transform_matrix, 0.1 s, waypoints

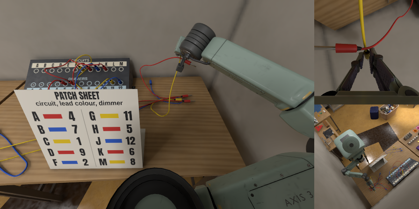R 788 -137 1071, 88 -6 -48, 22 93 29, 15. Base. Head -2 47. Camera 236 -3 1312, 68 -2 -73, -3 -100 0
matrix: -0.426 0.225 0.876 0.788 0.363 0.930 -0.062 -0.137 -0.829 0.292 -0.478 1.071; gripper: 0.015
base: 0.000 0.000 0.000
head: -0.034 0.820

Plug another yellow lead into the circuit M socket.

matrix: -0.415 0.222 0.882 0.782 0.365 0.929 -0.062 -0.142 -0.833 0.296 -0.467 1.092; gripper: 0.000
base: -0.001 0.000 0.000
head: -0.025 0.819
